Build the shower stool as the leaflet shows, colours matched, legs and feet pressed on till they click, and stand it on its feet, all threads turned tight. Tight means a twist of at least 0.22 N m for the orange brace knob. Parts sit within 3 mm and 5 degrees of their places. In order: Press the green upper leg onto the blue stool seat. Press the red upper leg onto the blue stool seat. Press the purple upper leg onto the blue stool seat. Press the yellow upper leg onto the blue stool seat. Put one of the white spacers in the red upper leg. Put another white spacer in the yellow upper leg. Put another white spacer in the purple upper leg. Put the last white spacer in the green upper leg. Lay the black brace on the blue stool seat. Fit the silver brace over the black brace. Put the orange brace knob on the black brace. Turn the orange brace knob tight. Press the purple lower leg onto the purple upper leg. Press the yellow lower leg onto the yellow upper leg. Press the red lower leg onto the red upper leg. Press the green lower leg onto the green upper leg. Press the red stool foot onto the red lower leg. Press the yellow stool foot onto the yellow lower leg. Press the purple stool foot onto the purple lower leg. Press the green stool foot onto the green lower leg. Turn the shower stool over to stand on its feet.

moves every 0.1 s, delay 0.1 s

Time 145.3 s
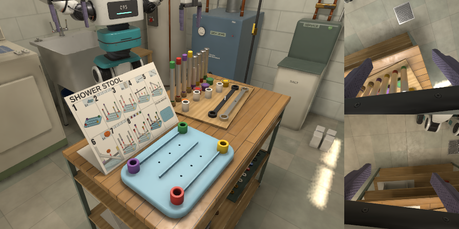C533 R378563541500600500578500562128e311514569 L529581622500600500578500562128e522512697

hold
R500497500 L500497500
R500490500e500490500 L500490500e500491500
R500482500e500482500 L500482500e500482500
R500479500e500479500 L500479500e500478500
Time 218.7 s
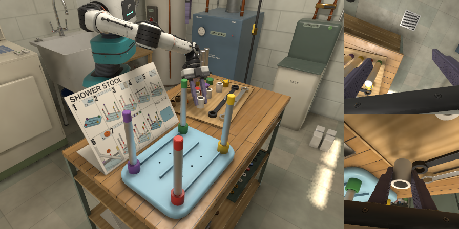C533 R536636481519582446595499531036e477552464 L526572629500600500515500599128e470502679

R498467456e478481472
R498468456e476482474 Le500500499
R498468455e476484477
R497467455500501500500e475484479
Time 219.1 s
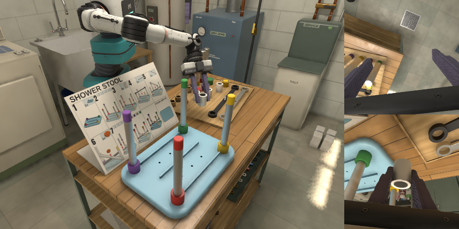C533 R535622461518582446595499531036e467543452 L526572629500600500515500599128e470502679

R496466456500502500500
R496466457
R495465457499501500500
R494465457499501500500
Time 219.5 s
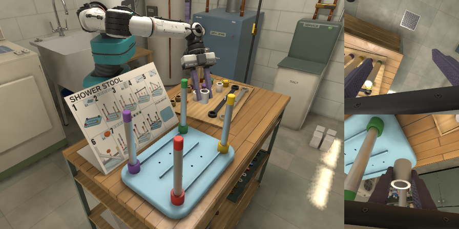C533 R533607442517583446596499529036e456537443 L526571629500600500515500599128e469502679

R493465458
R491465458499502500500e480490491
R490466457e480490492
R488468457500501500500e482492493
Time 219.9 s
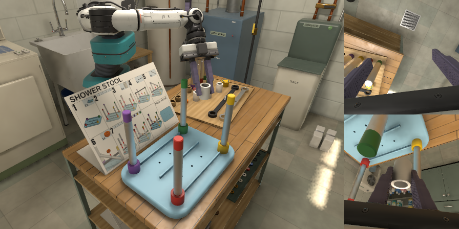C533 R530591423516582446596499528036e447533438 L526571629500600500515500599128e470502679

R487471456500501500500
R485473454
R484476452499501500500
R483481451499502500500
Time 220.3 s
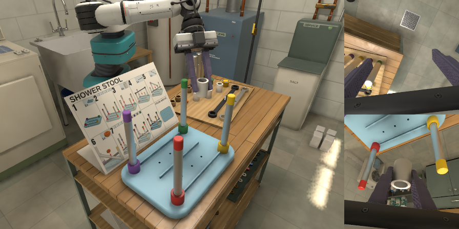C533 R524578404515583446596499527036e439531435 L526572629500600500515500599128e470502679

R482485451
R481489450e489499497
R480492449499501500500e493499498
R480497449e496500499
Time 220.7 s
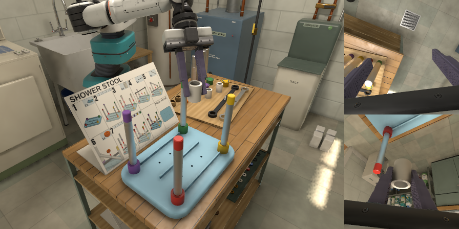C533 R516571382514583445597500525036e434531434 L526572629500600500515500599128e470502679

R481503450499501499500
R483510454499501499500
R485517462499501500500
R492518478
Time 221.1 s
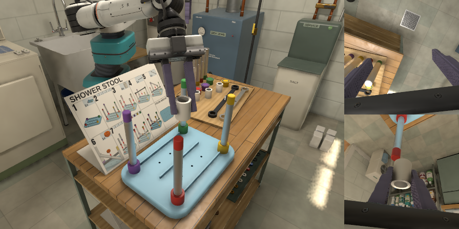C533 R507573360514583445597499523036e433532434 L525572629500600500515500599128e470502679

R498515491
R500508498
R500503500
hold
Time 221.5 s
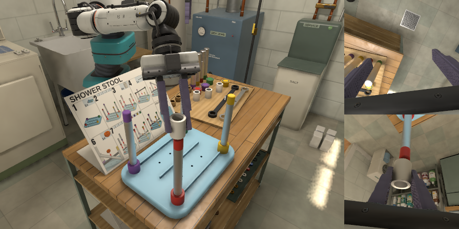C533 R504579354514582444597500523036e434534433 L526572629500600500515500599128e470502679

hold
R501502501
R502504501
R502504501
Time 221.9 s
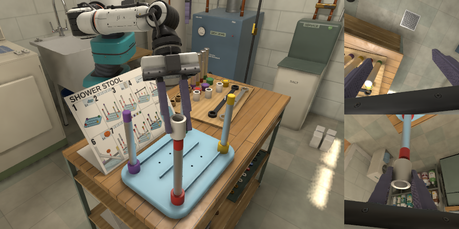C533 R505579354514582445597499523036e434535433 L526572629500600500515500599128e470502679

R501504501
R501506501
R500509500
R500512500
